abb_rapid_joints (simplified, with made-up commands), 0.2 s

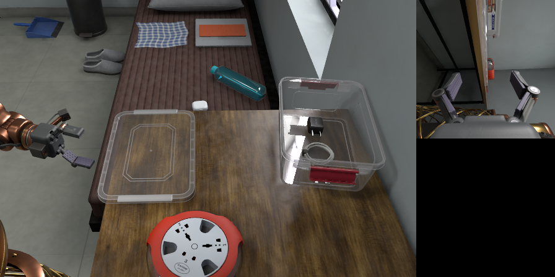R joints -13 28 -4 24 129 -30 90, 376 -171 8, -31 -95 0, 0 0 100, 95. Torso joints 575. Camera -224 -446 641, 71 -2 -71, -2 -100 0
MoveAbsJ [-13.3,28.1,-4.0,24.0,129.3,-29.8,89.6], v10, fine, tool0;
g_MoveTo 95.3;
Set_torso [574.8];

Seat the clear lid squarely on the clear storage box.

MoveAbsJ [-11.3,28.0,-4.0,24.3,127.2,-29.6,90.5], v100, fine, tool0;
g_MoveTo 55.3;
